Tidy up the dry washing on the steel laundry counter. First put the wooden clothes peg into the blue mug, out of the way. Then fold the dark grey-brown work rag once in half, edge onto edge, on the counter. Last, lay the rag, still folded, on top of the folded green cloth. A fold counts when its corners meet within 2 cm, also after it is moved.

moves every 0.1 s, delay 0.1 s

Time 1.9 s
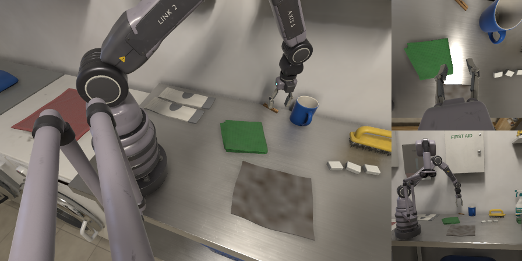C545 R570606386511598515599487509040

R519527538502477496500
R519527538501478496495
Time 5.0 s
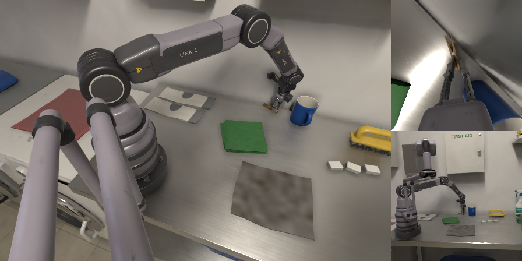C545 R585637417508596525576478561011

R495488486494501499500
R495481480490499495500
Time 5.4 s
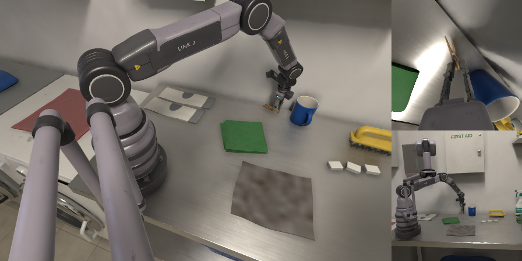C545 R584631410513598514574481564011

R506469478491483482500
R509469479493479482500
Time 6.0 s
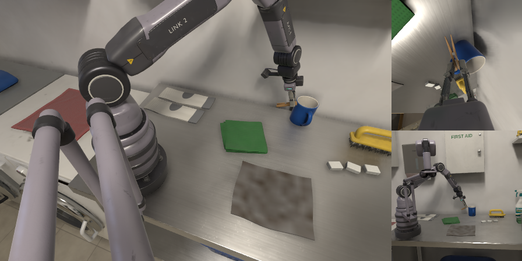C545 R590611398544589510531474591011

R524478501488479488500
R528482507487481487500
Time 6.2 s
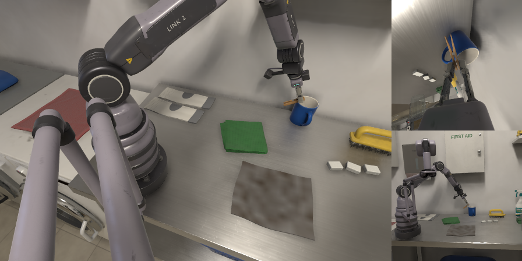C545 R594606397551585511514480597011

R529486511487483487500
R524489511489487489500
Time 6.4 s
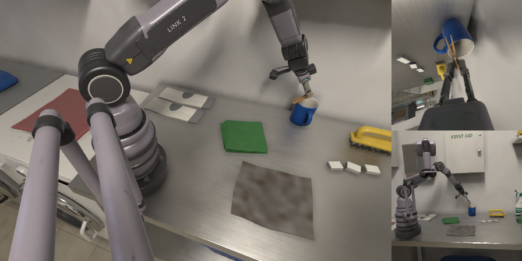C545 R600603399558581510498489599011

R517493509493491492500
R509497505497495495500
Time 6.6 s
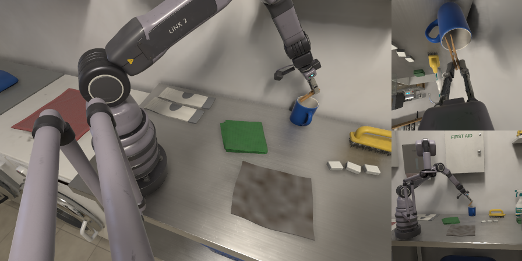C545 R605600401563577509489497599011

hold
hold
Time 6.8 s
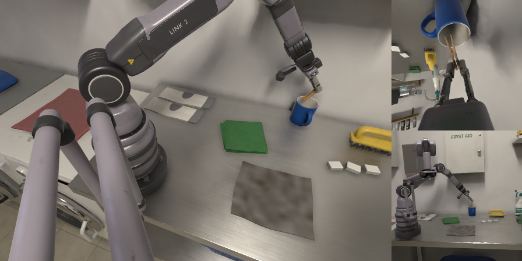C545 R606600402565575510486499599011

hold
R503507503
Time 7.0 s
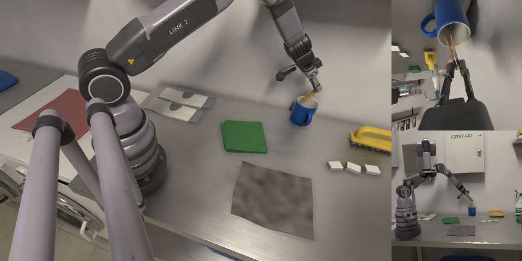C545 R606600402565575510486499599011

R506514506499500499500
R506519506
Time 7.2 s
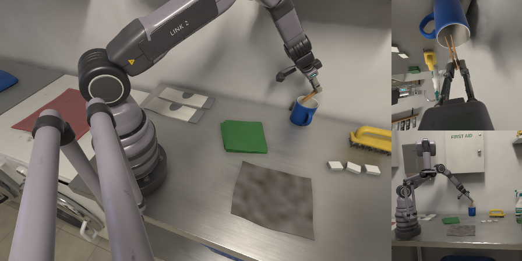C545 R607602403565575510486499599011

R504520504
R502521502
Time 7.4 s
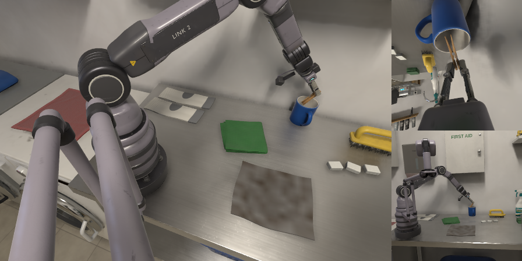C545 R608606404566575509486500599011

R501521501500501500500
R500522500500501501500
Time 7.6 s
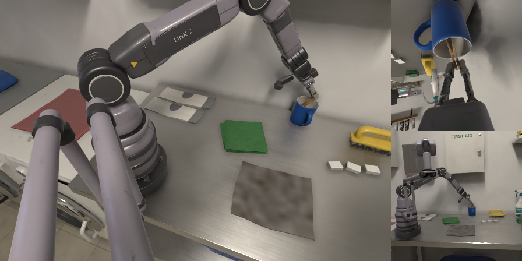C545 R609611404566575509486500599011

R500521500
R500518500
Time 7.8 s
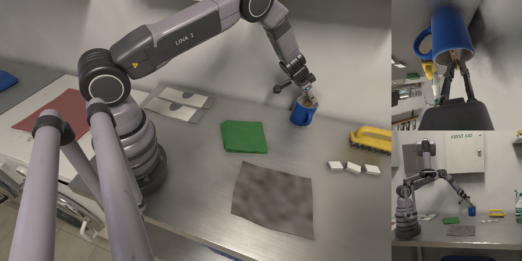C545 R609616404565575509487500599011

R499515499500500500510
R500508500500500500509
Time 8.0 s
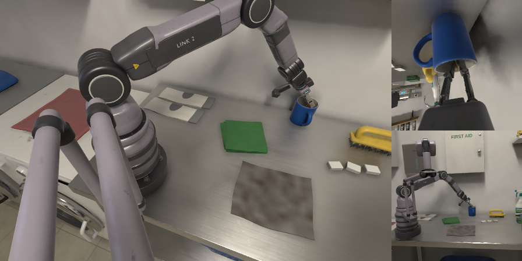C545 R609620404565575509487500599011

hold
hold
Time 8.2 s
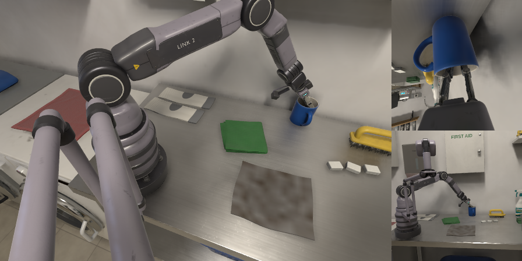C545 R609621404565575509487500599019

hold
hold
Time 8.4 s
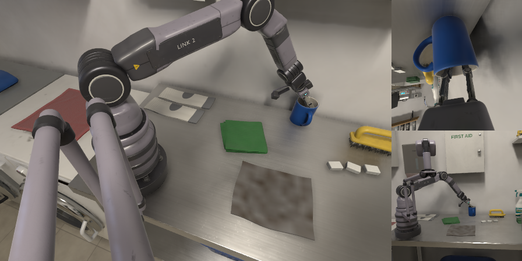C545 R609621404565576509487500599020

R497490499
R495480498
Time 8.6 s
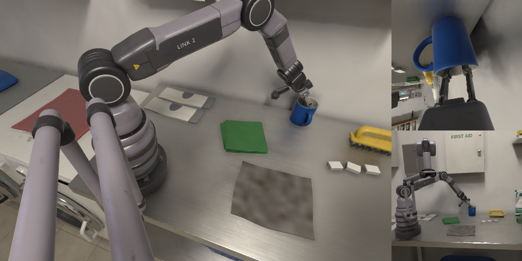C545 R609621404565576509487500599020

R492474493500503501500
R490473485502507502500
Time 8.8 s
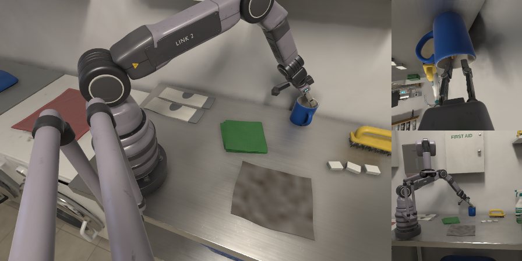C545 R607615404565576508487500599020

R489482472504516505500
R489493461506524509503
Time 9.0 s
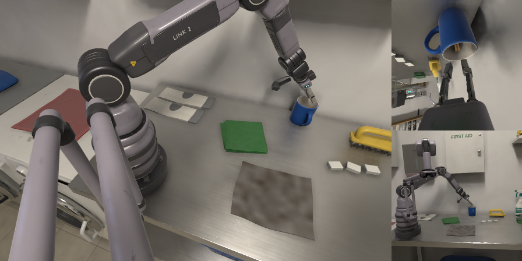C545 R605609399564577505495498600020

R489498456507527510500
R488500454507528510504
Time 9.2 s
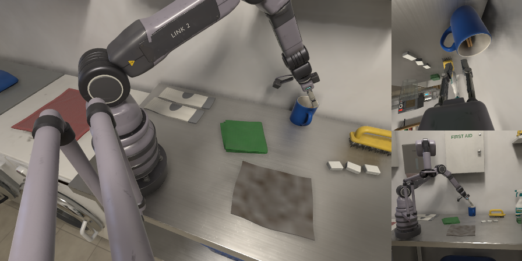C545 R603609390558581497515493599023

R488502454507528510500
R488504454507528511500
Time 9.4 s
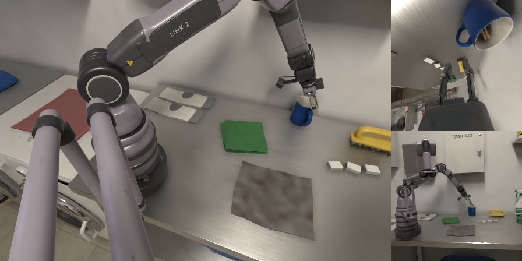C545 R600609380551586490536490593025

R489505455507528510500
R490507456507528510503
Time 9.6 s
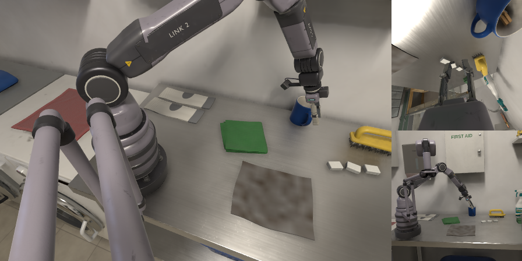C545 R597610369541590485556488582025

R489510456508528510500
R489512457508528510500
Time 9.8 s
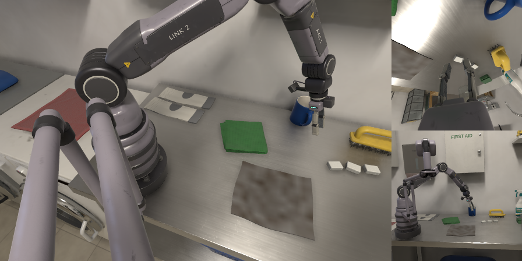C545 R595611360530594483573489568028

R490514458507527510500
R490516458507527510503
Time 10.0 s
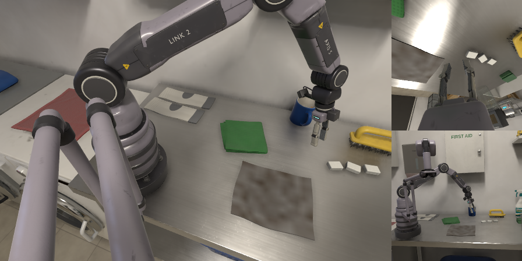C545 R592614350520597483586491550028

R490517457507528510500
R490518458507528510500
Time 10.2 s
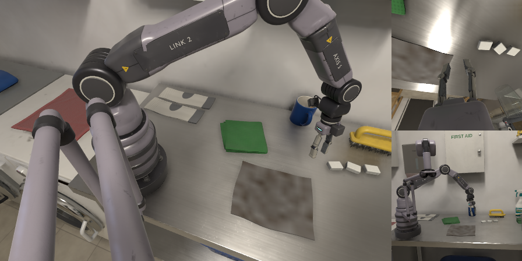C545 R590618341509599486595496530031

R490517458507527510500
R490517458507527510503
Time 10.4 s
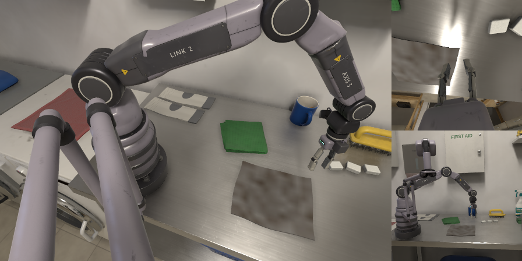C545 R588622331499600491600502509031

R491516462506525509500
R492514468505521508500
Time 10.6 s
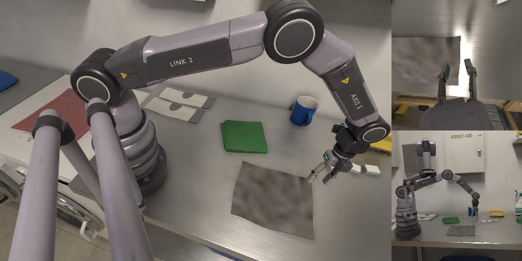C545 R585626322490599497599510489034

R494510476504515506500
R497506485503510504500
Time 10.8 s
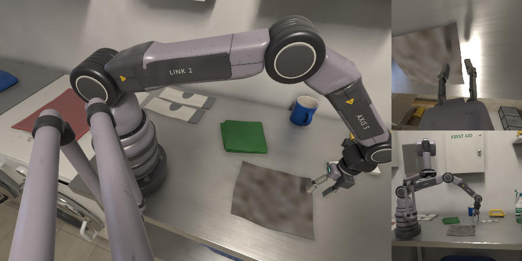C545 R583628316484599503596516475034

R499503493
R499501498
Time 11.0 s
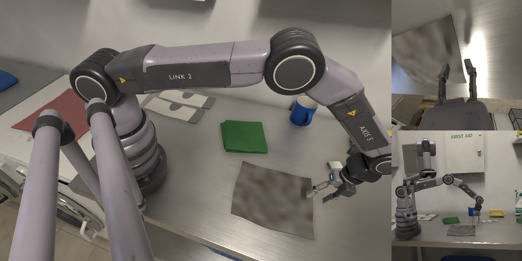C545 R583629313482598506593519469034

hold
hold
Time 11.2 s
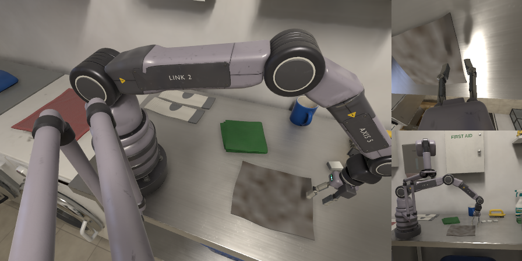C545 R583630313482598506593519470034

R500508500500500500496
R499516499500501500494
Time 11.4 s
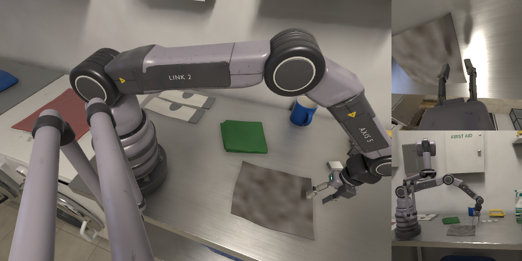C545 R583630313482598506593519470034

R498517499
R499514499
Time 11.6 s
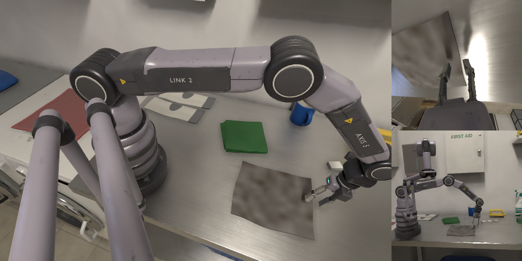C545 R582634313482598506593519469028

R500511499
R500509500
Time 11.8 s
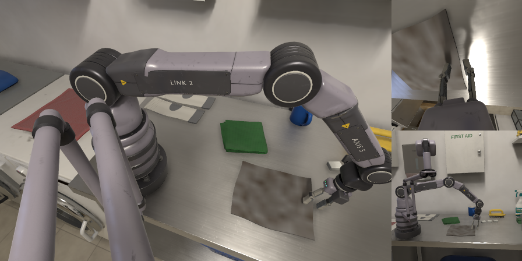C545 R582637312482598506593519469028

R500505500
hold
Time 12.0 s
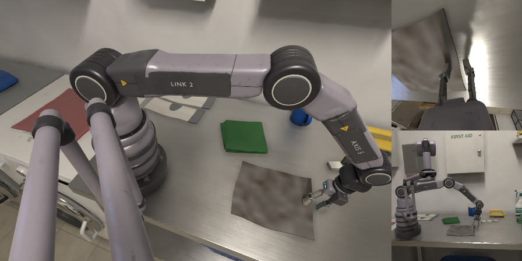C545 R583638312483598506593518469028

hold
R497503501500500501491
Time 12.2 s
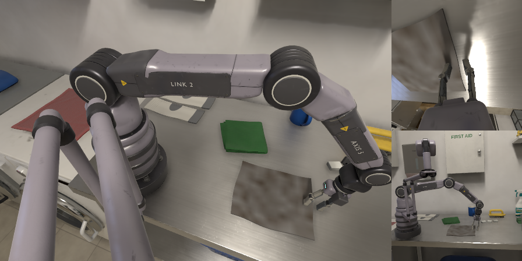C545 R583638312483598506593518469028

R495503502500500501484
hold
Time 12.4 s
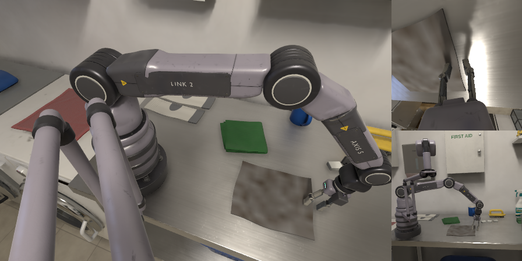C545 R583638312483598505593518469025

hold
hold
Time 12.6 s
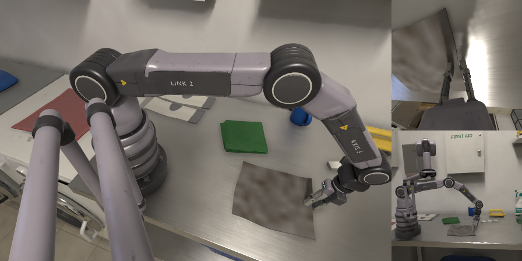C545 R582638312483598505593518469013

R498502501501500501497
hold
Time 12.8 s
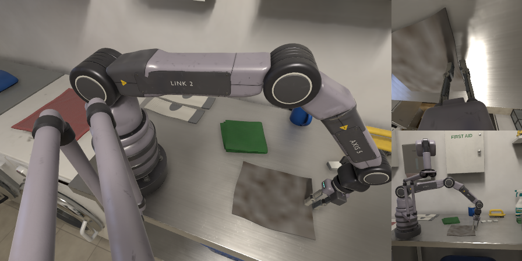C545 R582638313483598506593518469012

R498502500500500501496
R499501500
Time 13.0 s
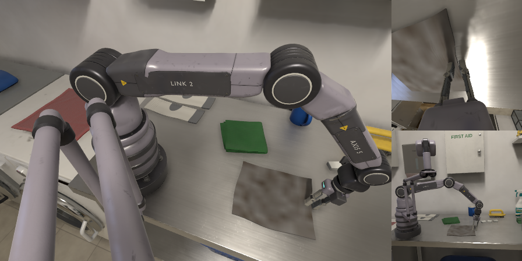C545 R582638313482598506593519469011

R499500500500500500495
hold
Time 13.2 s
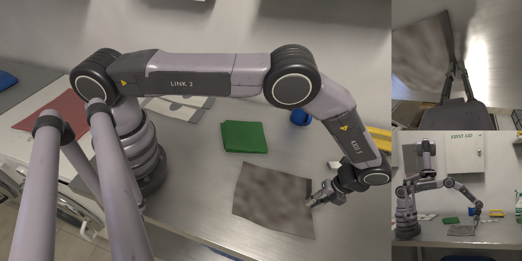C545 R582638313482598506593519469005

R499500501
R499500501
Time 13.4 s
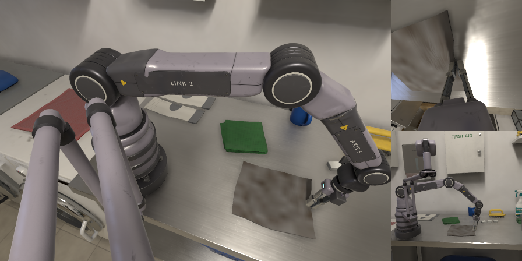C545 R581638313482598506593519469003

hold
hold
R499494500
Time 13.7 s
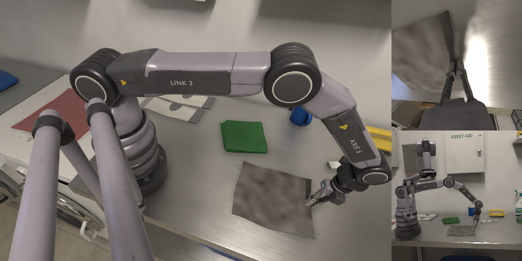C545 R581638313482598506593519469003

R498489500499500498500
R499487500
